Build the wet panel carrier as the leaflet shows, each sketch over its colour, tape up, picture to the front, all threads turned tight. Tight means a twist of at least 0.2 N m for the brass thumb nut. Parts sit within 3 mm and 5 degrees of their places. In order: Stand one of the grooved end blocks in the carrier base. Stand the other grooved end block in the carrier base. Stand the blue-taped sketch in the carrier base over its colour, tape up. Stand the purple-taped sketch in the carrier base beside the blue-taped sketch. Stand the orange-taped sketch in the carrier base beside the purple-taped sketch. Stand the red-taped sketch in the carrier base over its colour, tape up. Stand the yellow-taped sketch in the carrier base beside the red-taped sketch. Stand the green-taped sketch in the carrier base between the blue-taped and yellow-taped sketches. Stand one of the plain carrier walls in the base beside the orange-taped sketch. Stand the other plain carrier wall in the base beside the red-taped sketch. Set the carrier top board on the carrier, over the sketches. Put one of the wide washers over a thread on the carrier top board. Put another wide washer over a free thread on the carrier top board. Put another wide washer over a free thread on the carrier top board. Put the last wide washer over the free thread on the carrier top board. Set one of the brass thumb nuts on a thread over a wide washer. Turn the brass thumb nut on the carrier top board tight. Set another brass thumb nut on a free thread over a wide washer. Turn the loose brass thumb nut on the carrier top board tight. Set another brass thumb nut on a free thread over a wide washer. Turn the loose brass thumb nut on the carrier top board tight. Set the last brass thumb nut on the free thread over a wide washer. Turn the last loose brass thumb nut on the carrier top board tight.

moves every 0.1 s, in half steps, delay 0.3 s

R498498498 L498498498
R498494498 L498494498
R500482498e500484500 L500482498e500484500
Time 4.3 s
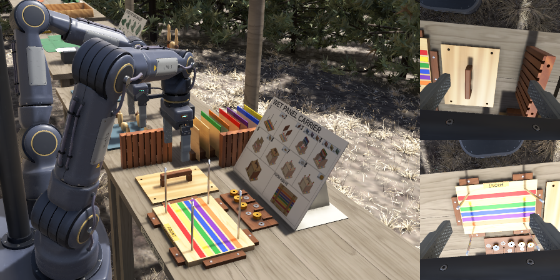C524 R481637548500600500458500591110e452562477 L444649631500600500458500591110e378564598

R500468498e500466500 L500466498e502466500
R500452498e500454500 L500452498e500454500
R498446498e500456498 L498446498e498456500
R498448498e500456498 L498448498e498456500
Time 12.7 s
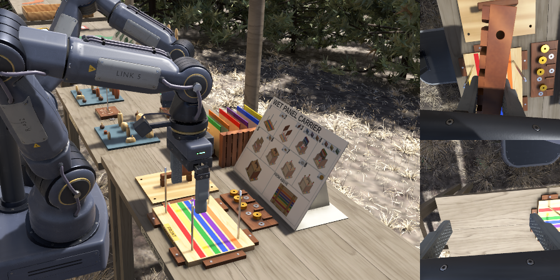C524 R493620462500600500458499591110e421543437 L483642593500600500599500516028e415548608

L550462392500574500500
L550464390498576500500
L550468390498576500500
L549480396498572498500
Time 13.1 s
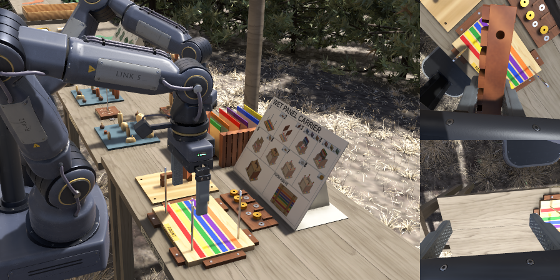C524 R493620461500600500458500591110e420543437 L494635570500600500592500461028e427552603

L538516419500558498500
L524550444500540498500
L510554475500520500500
L502536494
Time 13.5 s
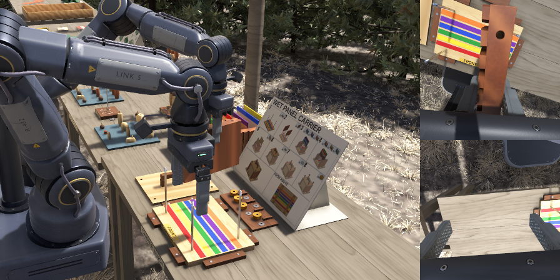C524 R493620461500600500458500591110e420543437 L505629547499600500558500419028e442559592

L498516502
L496504502
hold
hold
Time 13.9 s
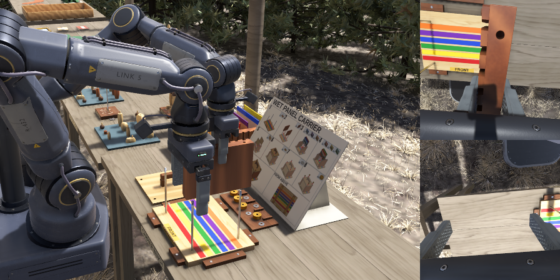C524 R493620461500600500458500591110e420543437 L509639539499600500542500409028e449565587

hold
hold
R496498502 L496496502
R494496502 L494498504
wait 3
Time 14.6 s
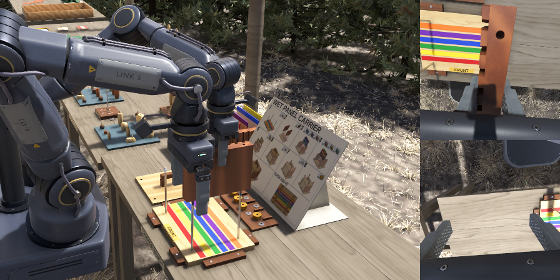C524 R493620461500600500458500591110e420543437 L509640539499600500542500409028e449565587

hold
L496500502
L496504500
L496508500
L496508500
L496508502
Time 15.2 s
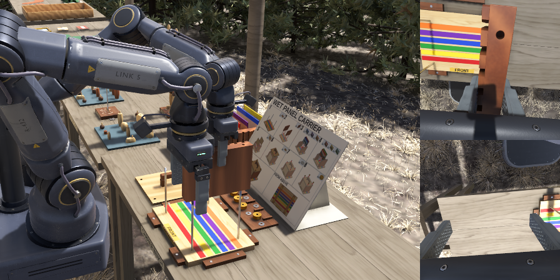C524 R493620461500600500458500591110e420543437 L508641540499600500542500409028e449565588

L498508502
L498508502
L498508500
L496508500
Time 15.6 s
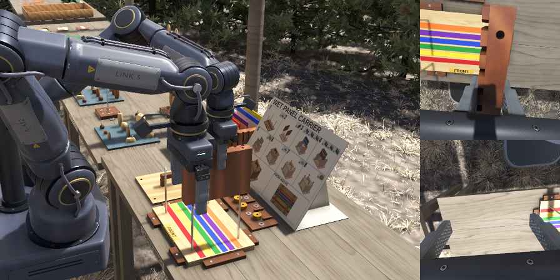C524 R493620461500600500458500591110e420543437 L508643540499600500542500409028e449566588

L496508500
L496506502e504508506
L498504502
hold
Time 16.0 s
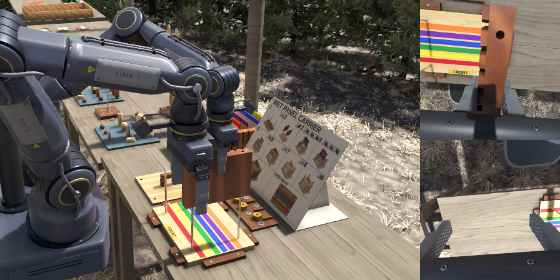C524 R493620461500600500458500591110e420543437 L508645540499600500542500409028e450567588

hold
hold
L496508500500500498504
L496524500
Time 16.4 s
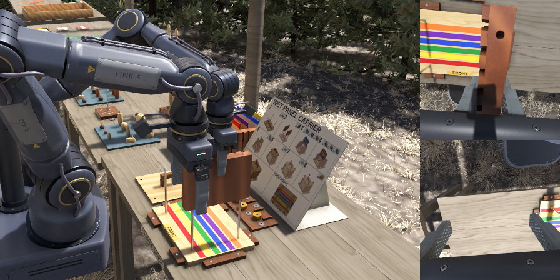C524 R493620461500600500458500591110e420543437 L508647540499600500542500409028e451568589

L496550500
L498566500
L496574500
L496576500
L498576502
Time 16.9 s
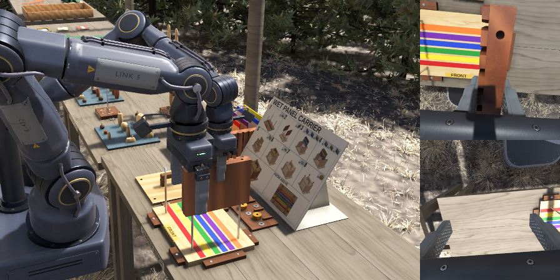C524 R493620461500600500458500591110e420543437 L508653540500600500542500409028e452570589

L498574500
L496556500
L496536500
L496520502
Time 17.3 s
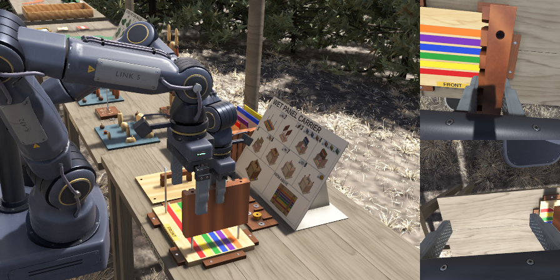C524 R493620461500600500458500591110e420543437 L508670540500600500542500409028e457577588

L498514500
L498506500
hold
hold
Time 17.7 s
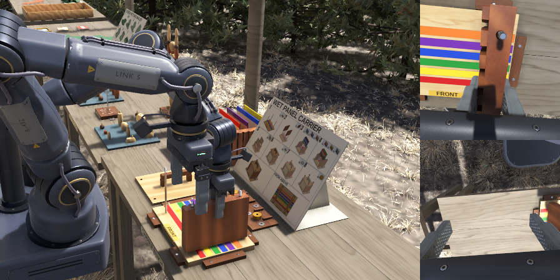C524 R493620461500600500458500591110e420543437 L508679540500600500542500409028e459581587

L498496500
hold
hold
hold
L498498500500500500514
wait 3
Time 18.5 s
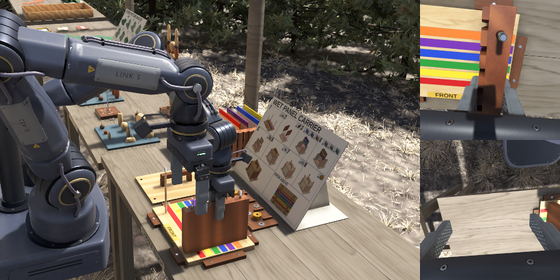C524 R493620461500600500458500591110e420543437 L508680540500600500542500409028e460582587

hold
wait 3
L496486502
L496470500
L498442500
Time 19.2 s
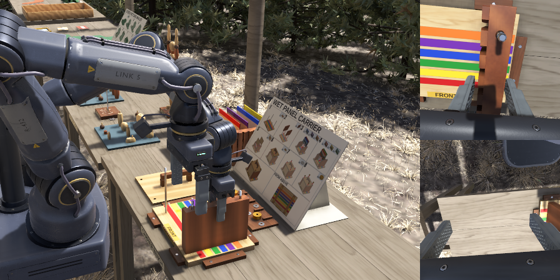C524 R493620461500600500458500591110e420543437 L508680540500600500542500409042e460582587

L494424506500496500496
L484426533500474500500
L470440564500446500500
L461468593500422500500
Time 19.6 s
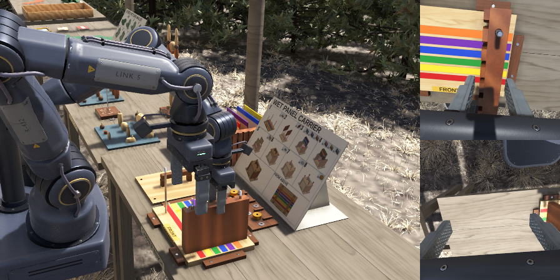C524 R493620461500600500458500591110e420543437 L508674540500600500542500409042e458579587

L454490612500408500500
L450504618500402500500
L450504616500402500500
L450504616500402500500
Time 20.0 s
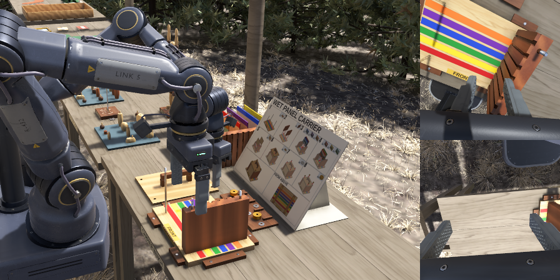C524 R492620461500600500458500591110e420543437 L502662554500600500577500436038e448567595

L450502616500402500500
L450502618500400502500
L450508614500404502500
L457528597500418500500
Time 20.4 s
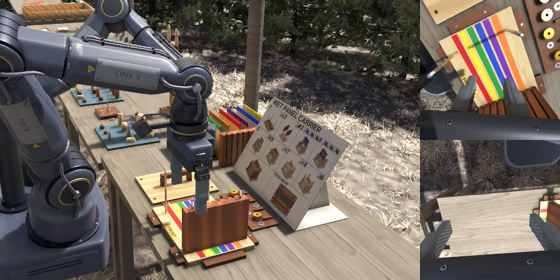C524 R493620461500600500458500591110e420543437 L492663579501600500600499502038e435559604

L467546575502438500500
L481550541502464500500
L493538515500486500500
L496520502
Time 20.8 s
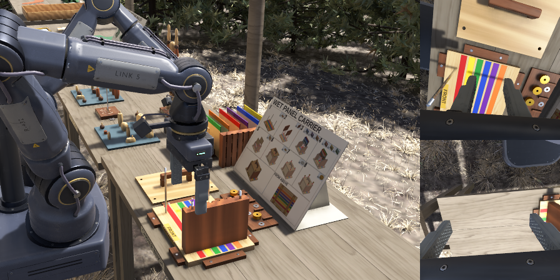C524 R492620461500600500458500591110e420543437 L483667601500600500579500562038e426555609

hold
hold
hold
hold
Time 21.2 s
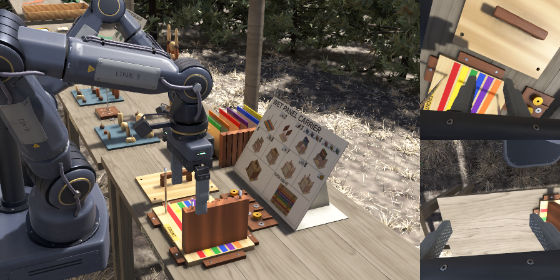C524 R493620461500600500458500591110e420543437 L481674604500600500571500570038e428558611

hold
hold
L500500498
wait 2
L498498500
hold
B500502497
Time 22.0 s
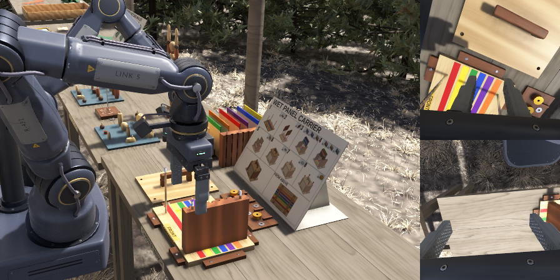C524 R492620461500600500458500591110e420543437 L482674604500600500572500570038e429558611

B501509489
B501519476
B503531463
B504540452
B505548443
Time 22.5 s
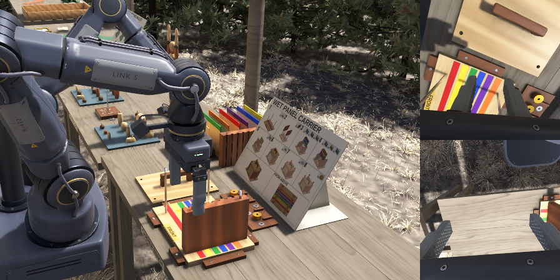C524 R491620460500600500460500592110e419543438 L483674604500600500573500568038e429558611

B506553435
B507559426
B508562423
B508564421
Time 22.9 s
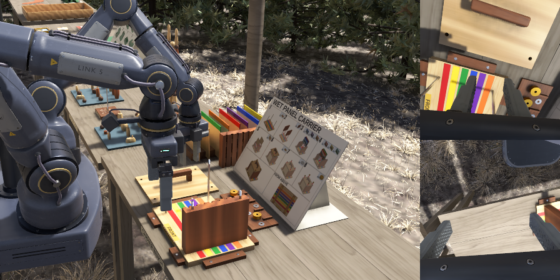C524 R476620464500600500474500596110e403543450 L489674607500600500582500557038e436558621

B508566419
B508563422
B508561425
R498500500 B507555432
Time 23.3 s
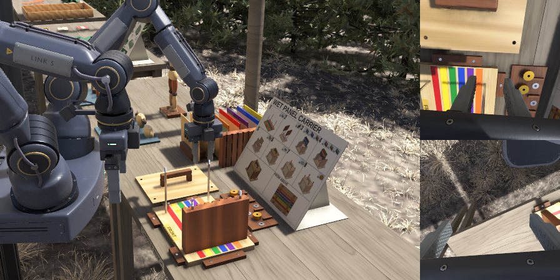C524 R455620472500600500496500600110e382543474 L500674608500600500593500537038e451558633

B505548440
B504539452
B503530463
B502521473
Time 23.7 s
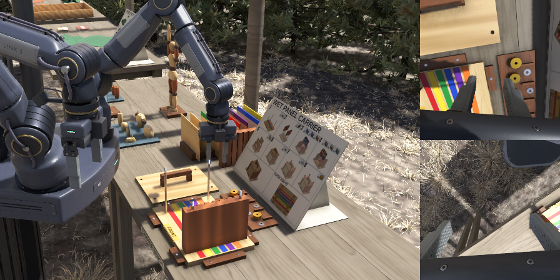C524 R439620483500600500515500599110e366543502 L509674608500600500598500519038e468558642

B500511486
hold
hold
hold
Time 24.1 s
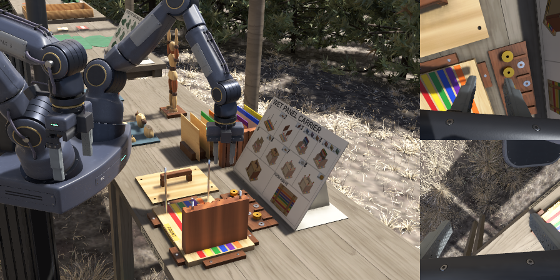C524 R430620491500600500527500596110e360543518 L515674606500600500600500507038e478558645

hold
hold
hold
hold
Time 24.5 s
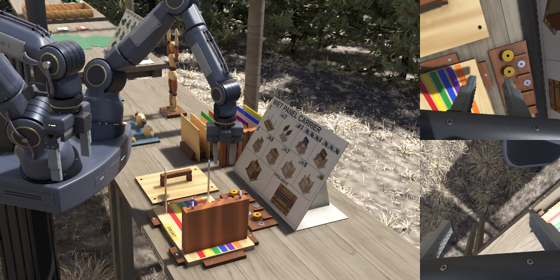C524 R430620490500600500527500596110e359543519 L514674606500600500600500506038e478558646

L503498516500488500500
L508494533500474500500
L519492565500450500500
L526488590500426500500
L534486614500410500500
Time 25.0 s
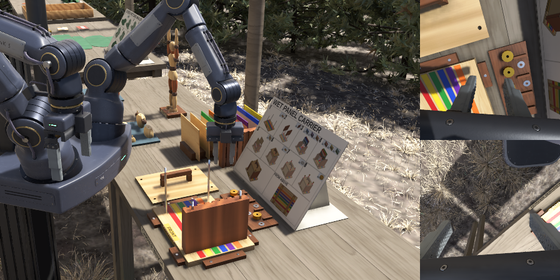C524 R430620490500600500527500596110e359543519 L515674607500600500600500509038e478558646

L535486620500404500500
L535486624500400500500
L537484624500400500500
L537484628500398500500
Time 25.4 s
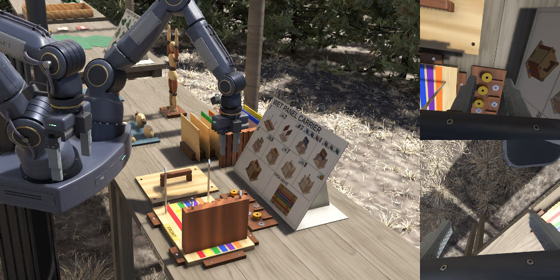C524 R430620490500600500527500596110e359543519 L520672625500600500584500555038e475555652

L535486622500402500500
L532486616502406500500
L529488604502416500500
L521490575500438500500
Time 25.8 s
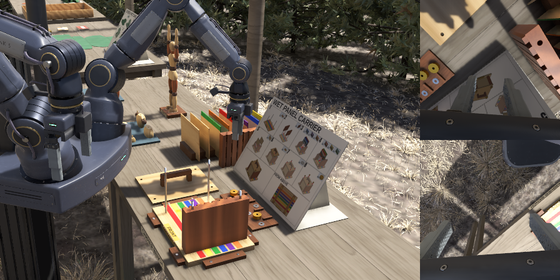C524 R430620490500600500527500596110e359543519 L528669650500600499525501597038e473555659

L513492547500460500500
L506496524
L500498506502496498500
hold
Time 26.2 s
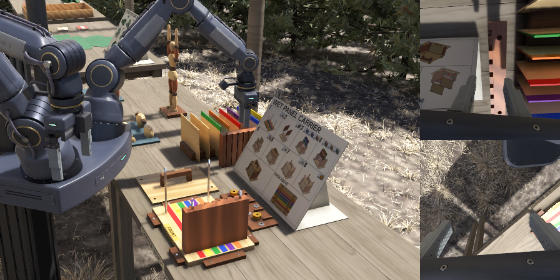C524 R430620491500600500527500596110e359543519 L534667671500600500467500594038e475558663

L498498500500500500500
hold
hold
L498510498
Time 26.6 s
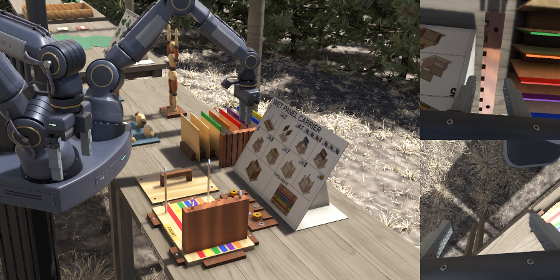C524 R430620490500600500527500596110e359543519 L535667674500600500459500591038e475558663

L498524498
L498544498
L498558500
L498564500
